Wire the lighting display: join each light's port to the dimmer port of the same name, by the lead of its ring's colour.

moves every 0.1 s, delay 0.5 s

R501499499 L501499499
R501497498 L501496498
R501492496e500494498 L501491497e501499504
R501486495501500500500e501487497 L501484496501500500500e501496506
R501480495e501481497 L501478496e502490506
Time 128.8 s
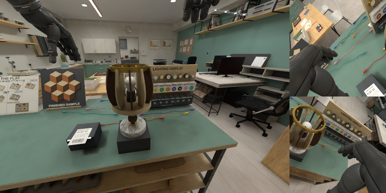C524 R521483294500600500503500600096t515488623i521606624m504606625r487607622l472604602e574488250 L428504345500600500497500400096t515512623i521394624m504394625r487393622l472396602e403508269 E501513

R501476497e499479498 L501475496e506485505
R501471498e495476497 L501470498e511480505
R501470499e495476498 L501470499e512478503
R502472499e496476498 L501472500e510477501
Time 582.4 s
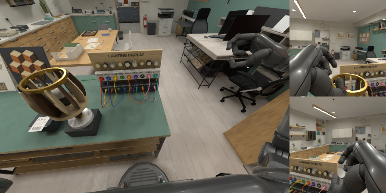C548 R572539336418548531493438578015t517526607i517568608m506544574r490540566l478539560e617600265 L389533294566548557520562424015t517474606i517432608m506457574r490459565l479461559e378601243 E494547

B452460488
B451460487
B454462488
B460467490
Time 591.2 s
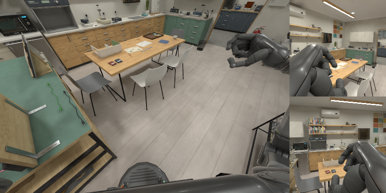C548 R572539336418548531493438578015t517526607i517568608m506544574r490540566l478539560e617600266 L389533294566548557520562424015t517474606i517432608m506457574r490459565l479461559e378601244 E494547

B541453568
B543451571
B542452571
B540455567
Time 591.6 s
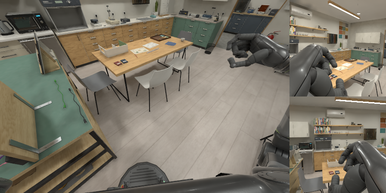C547 R573539337418548531493438578015t517526607i517568608m506544574r490540566l478539560e618600267 L390534295566548557521562424015t517474606i517432608m506457574r490459565l479461559e380601245 E494547

B536460560
B529467549
B521475536
B513483523
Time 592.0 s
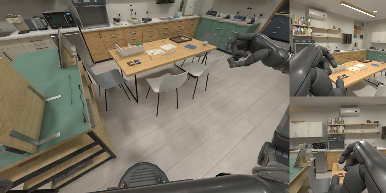C548 R572539337418548531493438578015t517526607i517568608m506544574r490540566l478539560e616600266 L389533294566549557520562424015t517474606i517432608m506457574r490459565l479461559e377601244 E494547

B506493510
B509500507
B521504512
B536506522
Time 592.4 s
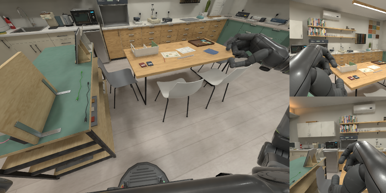C548 R572540336418548530493439579015t517526607i517568608m506544574r490540566l478539560e615600264 L388533293566549557520561424015t517474606i517432608m506457574r490459565l479461559e377601242 E494547

B548508529
B556509533
B559509535
B556508534
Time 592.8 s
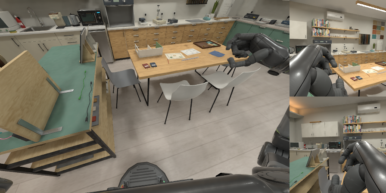C547 R572538337418548531493437578015t517526607i517568608m506544574r490540566l478539560e616600269 L388533294566548558520562424015t517474606i517432608m506457574r490459565l479461559e378602247 E494547

B550508530
B541506525
B528504517
B512502508
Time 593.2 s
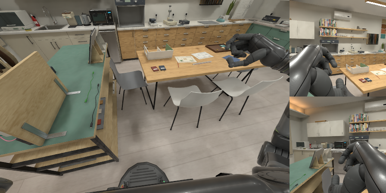C548 R572540337418548531493439579015t517526607i517568608m506544574r490540566l478539560e616599265 L389534295566549557520561424015t517474606i517432608m506457574r490459565l479461559e378601243 E494547

hold
hold
hold
hold
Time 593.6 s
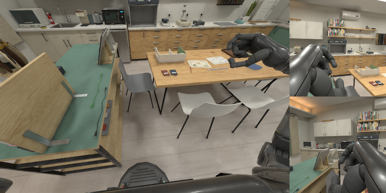C548 R572539336418549530493439579015t517526607i517568608m506544574r490540566l478539560e617600263 L389534293566549557521561424015t517474606i517432608m506457574r490459565l479461559e379601242 E494547

hold
hold
hold
hold
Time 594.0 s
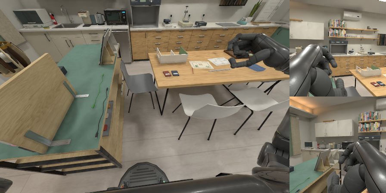C547 R572539336418548531493438578015t517526607i517568608m506544574r490540566l478539560e617600267 L389533294566548557520562424015t517474606i517432608m506457574r490459565l479461559e378601245 E494547

hold
hold
L510499494498503500500
L521500488496507501500
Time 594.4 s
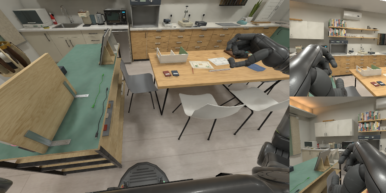C548 R572539336418548531493438578015t517526607i517568608m506544574r490540566l478539560e617600265 L389533294566548557520562424015t517474606i517432608m506457574r490459565l479461559e378601243 E494547

L536500480494512502500
L545502479493515502500
L552505487493517503500
L555510501492518503500
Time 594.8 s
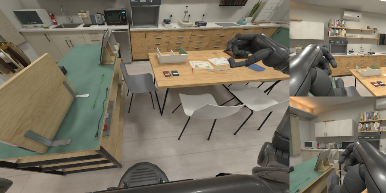C548 R572539336418548531493438578015t517526607i517568608m506544574r490540566l478539560e617600266 L390533293567549556520561423015t517474606i517432608m506457574r490459565l479461559e378601244 E494547

L555514515492518504500
L551518524493518504500
L545526528493518505500
L537534529494518505500
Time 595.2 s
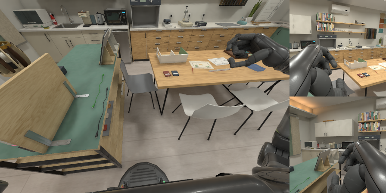C548 R572539336418548531493438578015t517526607i517568608m506544574r490540566l478539560e617600266 L406535285574555539504555416015t517474606i517432608m506457574r490459565l479461559e377600243 E494547

L524544526494518506500
L512552521495517506500e517520505
L500556516495517507500e518521501
L493557513496517507500
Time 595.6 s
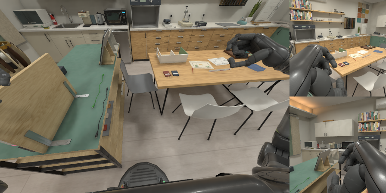C548 R572539336418548531493438578015t517526607i517568608m506544574r490540566l478539560e617600266 L426542291577562514479545413015t517474606i517432608m506457574r490459565l479461559e377599245 E494547

L489556511496518507500
L488558510497519508500e496499488
L488556509497518509500e484487485
L488556509498518509500e480481488
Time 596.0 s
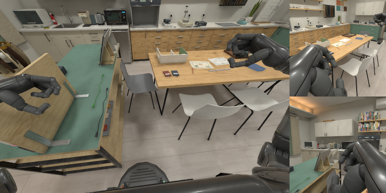C548 R572539336418548531493438578015t517526607i517568608m506544574r490540566l478539560e617600265 L433562298572569491455536418015t517474606i517432608m506457574r490459565l479461559e382606246 E494547

L488556509499518509500e485483498
L489556509500518509500e488483505
L489556509500518509500e492485511
L489556509500518509500e496489516
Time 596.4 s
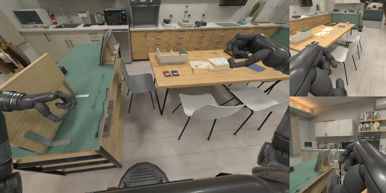C548 R572539336418548531493438578015t517526607i517568608m506544574r490540566l478539560e616600265 L428584302560575471433526431015t517474606i517432608m506457574r490459565l479461559e382606243 E494547

L490556509501519509500e499491520
L493556508502519509500e504498522
L498555506503518509500e507500522
L504555504503518508500e511506521
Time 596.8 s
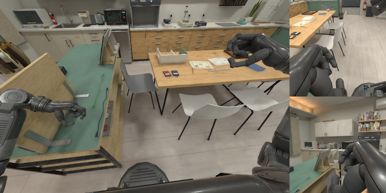C548 R572539336418548531493438578015t517526607i517568608m506544574r490540566l478539560e617600266 L423607304542580457415517449015t517474606i517432608m506457574r490459565l479461559e377600244 E494547

L507543502503515507500
L509531500502511505500
L506514500
L503505500501502501500
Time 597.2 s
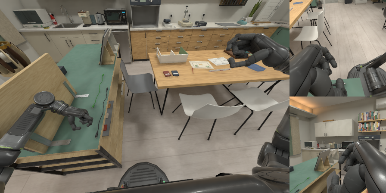C548 R572539336418548531493438578015t517526607i517568608m506544574r490540566l478539560e617600265 L419630307520584450404506473015t517474606i517432608m506457574r490459565l479461559e378598252 E494547

L500500500
hold
hold
hold
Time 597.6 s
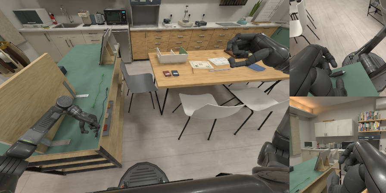C548 R572539336418548531493438578015t517526607i517568608m506544574r490540566l478539560e617600265 L421643307506586450401500488015t517474606i517432608m506457574r490459565l479461559e382601257 E494547

hold
L498500500
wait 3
L504505501500499500500
L507511502
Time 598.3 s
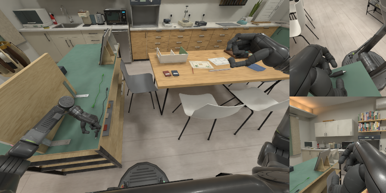C548 R572539336418548531493438578015t517526607i517568608m506544574r490540566l478539560e617600265 L421643308506587450401500489015t517474606i517432608m506457574r490459565l479461559e382601257 E494547

L510517502500498500500
L509519503
L506517502
L502512501
L500506500
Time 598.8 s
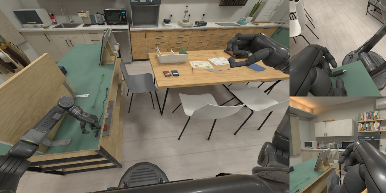C548 R572539336418548531493438578015t517526607i517568608m506544574r490540566l478539560e617600265 L422645308506587450401500488015t517474606i517432608m506457574r490459565l479461559e383602257 E494547

hold
hold
Lt500498500i500503500
Lt500495500i500505500
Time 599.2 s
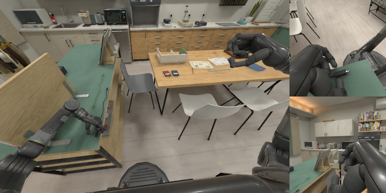C548 R572539336418548531493438578015t517526607i517568608m506544574r490540566l478539560e617600265 L425651309507586450401500487015t517474606i517432608m506457574r490459565l479461559e386605258 E494547

hold
Li501505500
Lt500498500i501505500
Li501505500
Lt500498500i500505500
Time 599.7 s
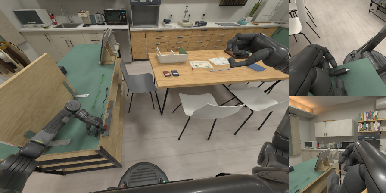C548 R572539336418548531493438578015t517526607i517568608m506544574r490540566l478539560e617600265 L425652309507587450401500487014t517474606i517433608m506457574r490459565l479461559e386605258 E494547

Lt500497500i500505500
Lt500496500i500505500
Lt500497498i501504498
Lt501487493i502512492m500500498r500500498l500500498
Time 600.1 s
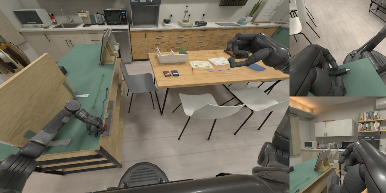C548 R572539336418548531493438578015t517526607i517568608m506544574r490540566l478539560e617600265 L425652309507587450401500487006t518469606i518439608m506457574r490459565l479461559e386605258 E494547

Lt503478486i505519484m500500497r500500497l501500497
Lt502480489i502519487m500500497
Lt502484491i497514491m500500497r500500497l501499497
Lt503485492i501514492m500500497r500500497
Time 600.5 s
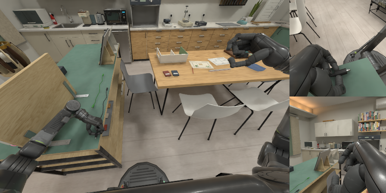C548 R572539336418548531493438578015t517526607i517568608m506544574r490540566l478539560e617600265 L425652309507587450401500487003t518467607i518443608m506457574r490459565l479461559e386605258 E494547

Lt503488493i502512493m500500497l500500498
Lt503485491i502515491m500500497r500500497l500500498
Lt503482490i503517489m500500497l500500498
Lt502486492i503513492m500500497r500499497l500499498
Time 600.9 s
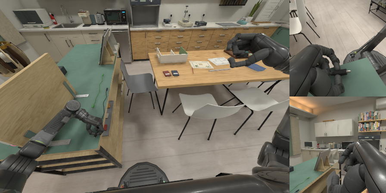C548 R572539336418548531493438578015t517526607i517568608m506544574r490540566l478539560e617600265 L425652309507587450401500487000t516465606i520444607m506457571r490459563l479461557e386605258 E494547

Lt502489494i502511494m500500497l500499498
L500498499500499499500m500500497r499499498
L500494500500498499500m500499498r499499498
L499487500499496498500t501489494l500499499
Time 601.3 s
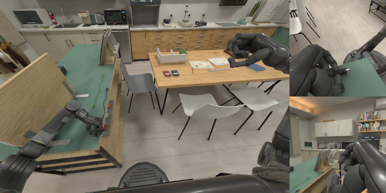C548 R572539336418548531493438578015t517526607i517568608m506544574r490540566l478539560e617600265 L425652309507587450401500487000t517465606i519444607m506456567r490459559l479460554e386605258 E494547

L500481501499495497500
L500475501498494496500
L501470502498492495500
L502464503498490494500
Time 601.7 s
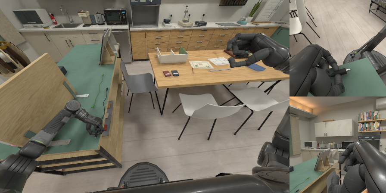C548 R572539336418548531493438578015t517526607i517568608m506544574r490540566l478539560e617600265 L425652309507587450401500486000t517466606i519444607m506456563r490458557l479459552e386605257 E494547

L503459504498489492500
L503453504499488491500
L504447504499486490500
L504445504499486490500t502487493i503513492r500499500
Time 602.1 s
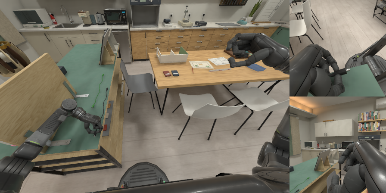C548 R572539336418548531493438578015t517526607i517568608m506544574r490540566l478539560e617600265 L426644309514585450402504479001t517466606i519444608m506455563r490458556l478458551e383603256 E494547

L506443504499485490500t502485491i503515490
L507442505499485490500t502482489i504517488e489487490
L508442504500485489500t502480487i504519486
L507443504501486489500t503478486i505521484
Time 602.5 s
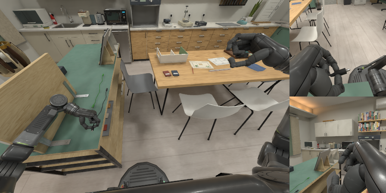C548 R572539336418548531493438578015t517526607i517568608m506544574r490540566l478539560e617600265 L428627311531582452408514464001t517466606i519444608m506455563r490458556l478458551e380600252 E494547

L508445503502486490500t504476484i506523482
L509443503502486490500i505523482
L510444502503486490500
L510444501503487490500
